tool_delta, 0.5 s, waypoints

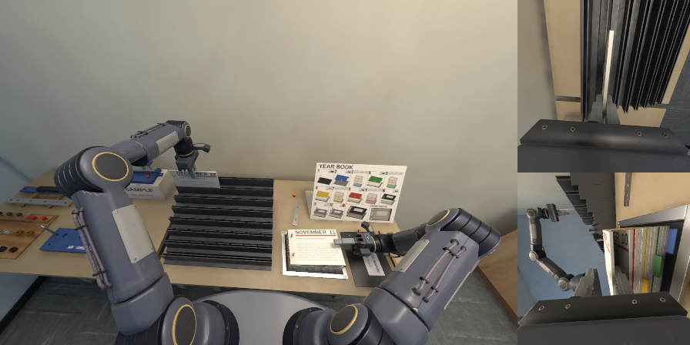R 319 710 298, -99 15 5, 15 99 -1, 37. L -288 547 539, 0 100 0, -6 0 -100, 5. Base. Camera 1595, 0 70 71, 100 0 0

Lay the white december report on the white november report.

R502482460503502480492 L501519392511500500495 B500500500
